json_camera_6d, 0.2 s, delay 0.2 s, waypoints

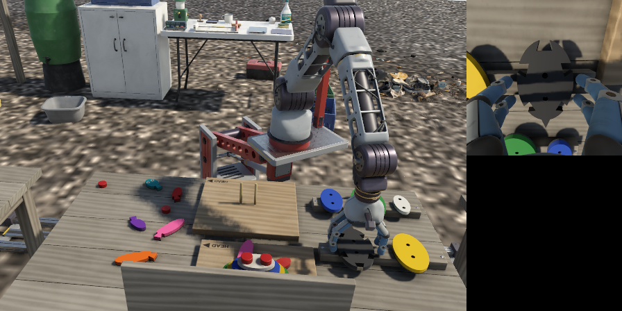R 320 230 1039, -2 87 49, -100 -6 6, 102, tips 18 -59 147, 18 59 146, -18 59 146, -18 -59 146. Camera 752, 2 -87 -49
{"arm": {"position": [0.320, 0.230, 1.039], "rotation": [-0.084, 0.485, -0.871, -0.996, -0.057, 0.064], "gripper": 0.102, "thumb": [0.018, -0.059, 0.147], "index": [0.018, 0.059, 0.146], "middle": [-0.018, 0.059, 0.146], "ring": [-0.018, -0.059, 0.146]}}

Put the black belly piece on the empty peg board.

{"arm": {"position": [0.320, 0.235, 1.042], "rotation": [-0.087, 0.473, -0.877, -0.996, -0.054, 0.070], "gripper": 0.091, "thumb": [0.018, -0.053, 0.147], "index": [0.018, 0.054, 0.146], "middle": [-0.018, 0.054, 0.146], "ring": [-0.018, -0.054, 0.146]}}
